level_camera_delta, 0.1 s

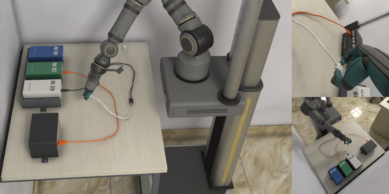R -176 1205 1218, -28 96 9, -38 -3 -92, 7, tips 14 25 90, 15 51 91, 5 38 53. Base. Camera 1281, 3 70 71, 100 -5 0

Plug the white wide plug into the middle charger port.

R498508437499481500493t500503499i500496498m500499501 B500500500
